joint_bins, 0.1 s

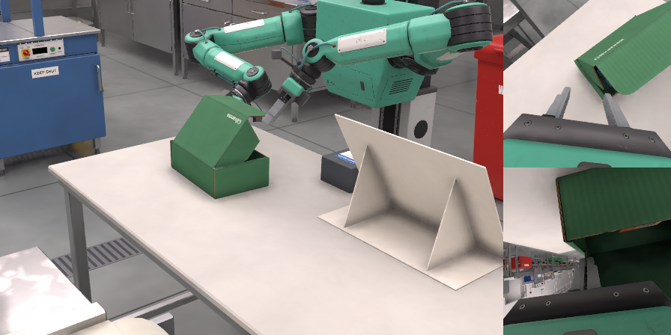R joints 77 34 -96 123 -164 90 97, 598 -95 116, 85 -3 -53, 5 100 2, 2. L joints 125 52 -126 126 71 -47 32, 569 186 208, 54 -27 -80, -70 -67 -25, 58. Torso joints 601. Base. Camera 1546 1555 759, -52 -77 -38, -83 56 1

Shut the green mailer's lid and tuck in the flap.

128 128 128 128 128 128 128 0 127 113 137 110 162 110 87 136 127 128 128 128
